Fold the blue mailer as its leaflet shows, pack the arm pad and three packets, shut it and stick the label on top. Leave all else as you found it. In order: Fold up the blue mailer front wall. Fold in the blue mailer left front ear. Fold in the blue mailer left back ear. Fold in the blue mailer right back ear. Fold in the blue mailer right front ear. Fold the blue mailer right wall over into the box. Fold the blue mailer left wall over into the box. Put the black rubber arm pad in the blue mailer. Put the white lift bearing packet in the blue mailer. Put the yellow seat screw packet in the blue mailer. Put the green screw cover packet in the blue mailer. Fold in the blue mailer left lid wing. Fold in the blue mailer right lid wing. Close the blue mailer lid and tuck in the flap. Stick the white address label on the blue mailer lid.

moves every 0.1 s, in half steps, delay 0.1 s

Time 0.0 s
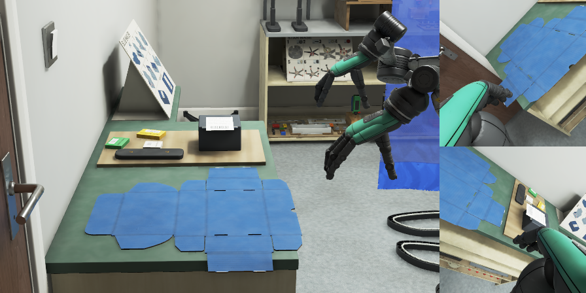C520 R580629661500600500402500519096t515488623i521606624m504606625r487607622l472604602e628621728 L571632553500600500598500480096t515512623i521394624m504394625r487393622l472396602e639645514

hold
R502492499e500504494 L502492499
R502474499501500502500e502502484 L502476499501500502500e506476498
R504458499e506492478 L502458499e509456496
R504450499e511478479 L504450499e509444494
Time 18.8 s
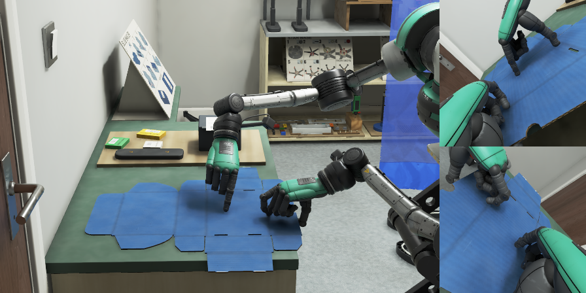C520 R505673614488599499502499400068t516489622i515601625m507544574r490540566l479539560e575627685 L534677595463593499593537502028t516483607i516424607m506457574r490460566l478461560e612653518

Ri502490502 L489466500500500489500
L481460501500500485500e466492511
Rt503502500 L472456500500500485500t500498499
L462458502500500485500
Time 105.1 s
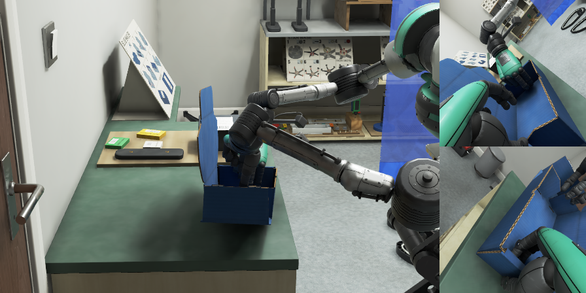C520 R520671623479598499494498400008t514530625i523552623m506553623r490544555l478542551e590628704 L514646578484596522488520403054t516482624i524414625m506413625r490460566l478461560e585621502

L490484399506500500500t499510501e523482465
L492472398508502499500t499507500e521476466
L491460400508502499500
L493474400511502500500
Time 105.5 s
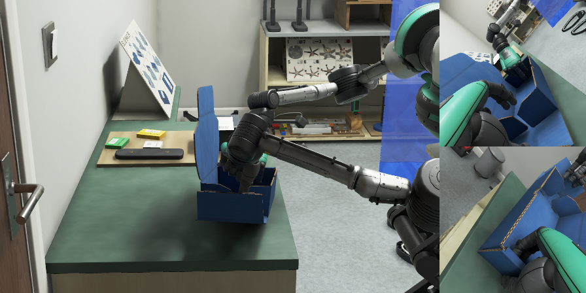C520 R520671623479598499493497400007t514531625i523552623m506553623r490544555l478542551e590628704 L513642558485595526488524404062t515491625i524414625m506413625r490460566l478461560e590617495

L494500397513504501500
L495522399515504500500
L496528403513502501500
L496528420511502502500
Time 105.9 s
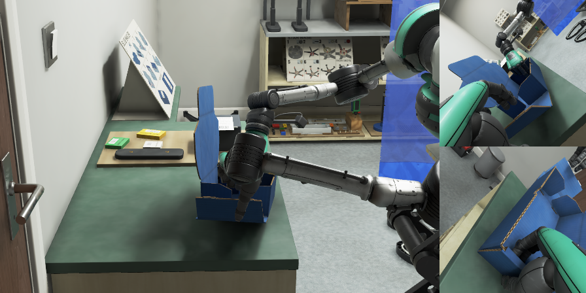C520 R520671623479598499493497400007t514531625i523552623m506553623r490544555l478542551e590628704 L512641533485592537486535407064t515492624i524414625m506413625r490460566l478461560e594616492

L498522441509502501500
L498514467
L499506487
hold
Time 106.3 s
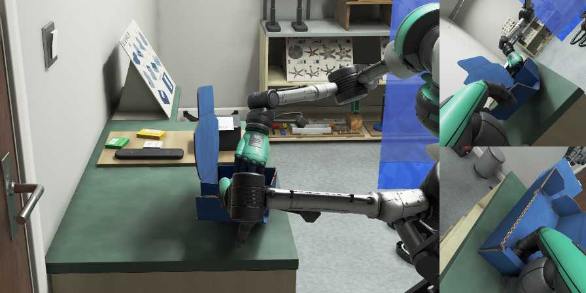C520 R520671623479598499493497400007t514531625i523552623m506553623r490544555l478542551e590628704 L511644522484589542484540410064t515493624i524414625m506413625r490460566l478461560e593616493

hold
L498502501500500500500
hold
Rt503524491i499496498m500497498r500499501l501500501 L499500498
R501506497499500498500t505536484i498490495m499491495 L499500492
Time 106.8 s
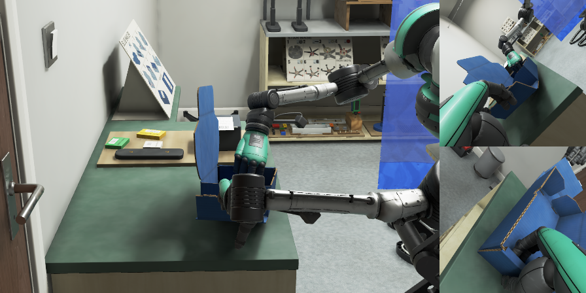C520 R520671623479598499493497400006t514531625i523553623m506552622r490544555l478542551e590628704 L511644522484589542484540410064t515493624i524414625m506413625r490460566l478461560e593616493

R499506496501498497500t505541480i498488494m499490494 L496500484
R498504494504496499500t505540480i498486493m500490494 L496502480
R496504495508496499500 L496506480
R494506496512496497500l500500499 L498514484
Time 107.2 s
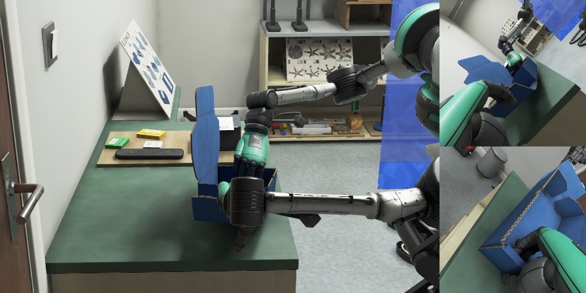C520 R519671622479598502495501400004t517533624i526552623m509552622r490544556l478542552e588628702 L511645518484589542484540410064t515493624i524414625m506413625r490460566l478461560e591615493

R494506496514494497500i494487494 L497520488
R492508497514492497500 L498520494
R490508497514492497500 L497518499
R493508498514494497500t502539480i497485493r500500499 L498514501
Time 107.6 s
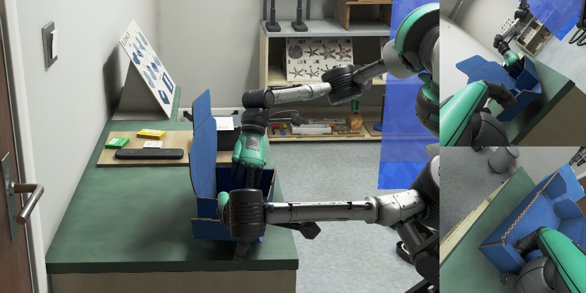C520 R518671621480597510500510401004t517534624i522553623m508552622r490544556l478542551e585627699 L511648517484589542484540410064t515493624i524414625m506413625r490460566l478461560e591616494

R495510498514496499500 L498508501
R496510500513498499500 L500504500
R497512499508500499500
R496516501504500499500
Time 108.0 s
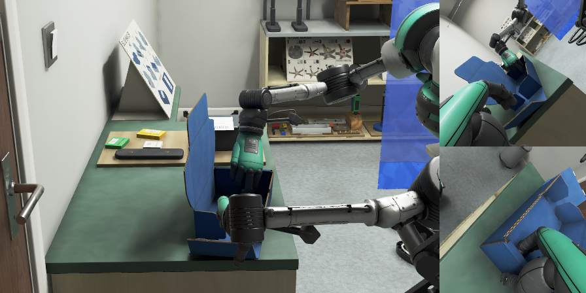C520 R517672621480596520502521402004t517534624i520553623m508552621r490544556l478542551e580626695 L511650517484589542484540410064t515493624i524414625m506413625r490460566l478461560e590616494

R497520503502500499500
R497524503502500499500
R497526503t504540479i500487493m497490495 L496502501
hold
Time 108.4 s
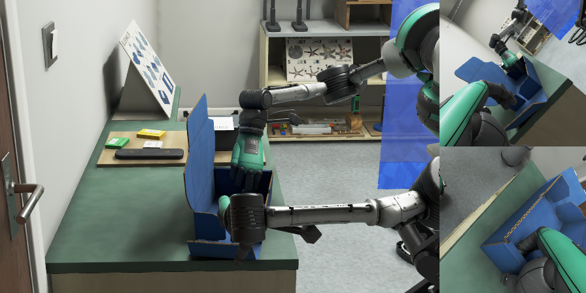C520 R517672621480596521502521402003t517533624i520552623m507551621r490544556l478542551e580626695 L511650517484589542484540410064t515493624i524414625m506413625r490460566l478461560e590616494

hold
hold
hold
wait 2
L495500498
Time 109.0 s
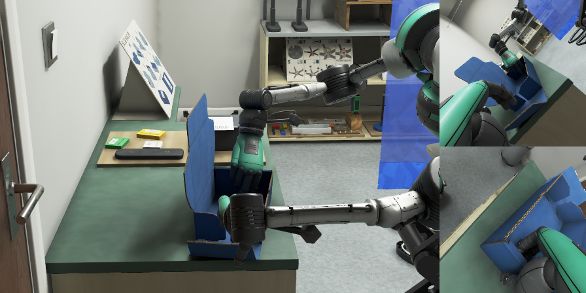C520 R517672621480596521502522402003t517534624i521553623m504550621r490544556l478542551e580626695 L511650517484589542484540410064t515493624i524414625m506413625r490460566l478461560e590616494

hold
hold
R499530503 L491514516505504502500
R499532503 L483528533512508504500
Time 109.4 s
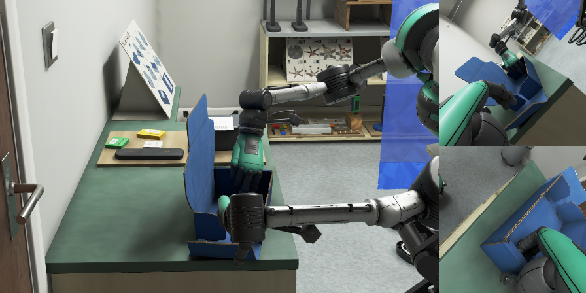C520 R517672621480596521502522402003t517534624i521553622m504550621r490544556l478542551e580626695 L511650517484589543484540410064t515493624i524414625m506413625r490460566l478461560e590616495

R499534503 L475542546517512506500
L473550558521512509500
L478550564520512507500
L485544566517510504500
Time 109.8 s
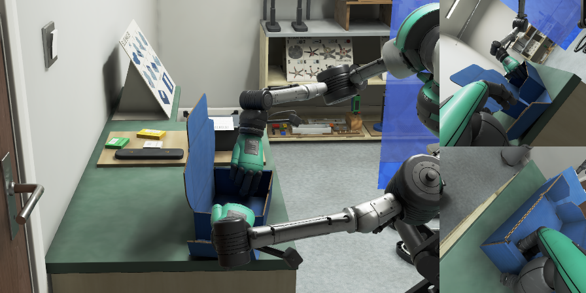C520 R517672621480596521502521402003t517533624i521552622m504550621r490544555l478542550e580626695 L507659531484580558472552419064t515493624i524414625m506413625r490460566l478461560e581620506

L491532559510506503500
L498520550504502500500e514522499
L501498540e525520482
L502482533e524516480
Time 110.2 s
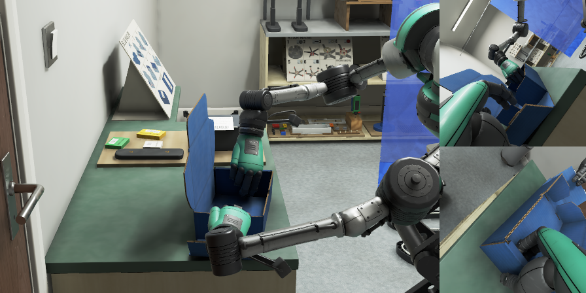C520 R517672621480596520502521402003t517533624i521552622m504550621r490544555l478542550e580626695 L506663541484577562469556423064t515493624i524414625m506413625r490460566l478461560e580623510

L499468530497498499500
L498462529496498495500
L498460533491498495500
L498460539488496496500
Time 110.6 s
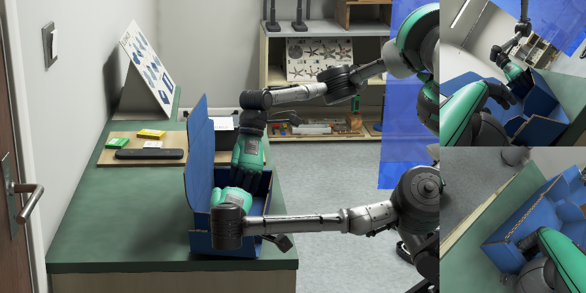C520 R517672621480596521502521402003t517533624i521552622m504550621r490544555l478542550e580626695 L507654549485580558472553420065t515493624i524414625m506413625r490460566l478461560e585625505

L501466547483496496500
L501470553481494495500
L500476560478494494500
L501482562478496494500
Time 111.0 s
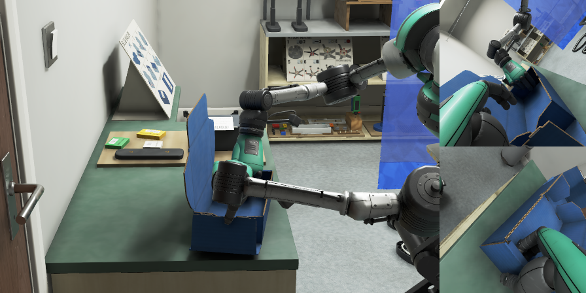C520 R517672621480596521502521402003t517533624i521552622m504550621r490544555l478542550e580626695 L508648558485587547476543413065t515494624i524414625m506413625r490460566l478461560e587624503

L501488562478496498500t500499501
L503496563479494502500e491488504
L504504561484496502500e491492506
L503508557486498503500
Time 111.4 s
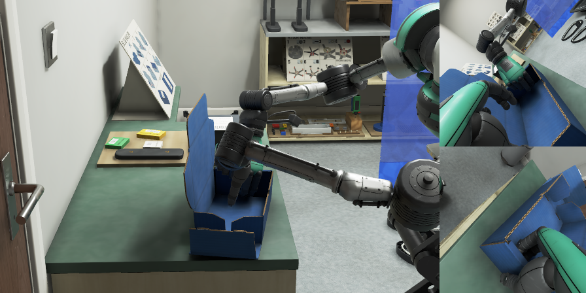C520 R517672621480596521502521402003t517533624i521552622m504550621r490544556l478542550e580626695 L510646572485594532480528406064t515493625i524414625m506413625r490460566l478461560e585622504

L500512549490498502500t500500499
L501512540
L501514530
L498512511500500500500
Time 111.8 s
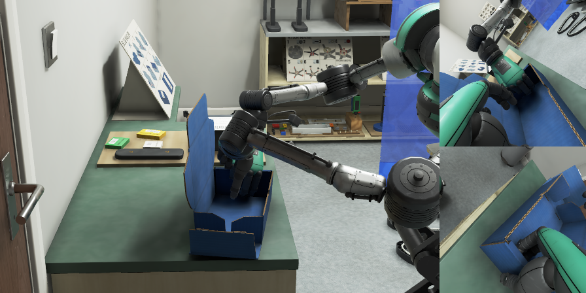C520 R517672621480596520502521402003t517533624i521552622m504550621r490544555l478542550e580626695 L511648582483595526480522405064t515492624i524414625m506413625r490460566l478461560e582622507

L488500470
L483486429
L480476398503500501500
L478468384504500505500
